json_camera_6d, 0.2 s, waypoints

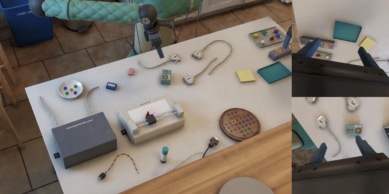R 66 -225 1707, 29 60 74, 11 75 -65, 84. L 695 -257 1706, -5 65 76, -89 32 -33, 110. Camera 1283, 5 -66 -75
{"right": {"position": [0.066, -0.225, 1.707], "rotation": [0.951, -0.270, -0.148, 0.112, 0.750, -0.652], "gripper": 0.084}, "left": {"position": [0.695, -0.257, 1.706], "rotation": [0.458, 0.688, -0.564, -0.888, 0.318, -0.332], "gripper": 0.110}}

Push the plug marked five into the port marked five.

{"right": {"position": [0.106, -0.243, 1.745], "rotation": [0.919, -0.392, -0.044, 0.282, 0.731, -0.622], "gripper": 0.084}, "left": {"position": [0.696, -0.257, 1.706], "rotation": [0.457, 0.687, -0.565, -0.888, 0.317, -0.334], "gripper": 0.110}}
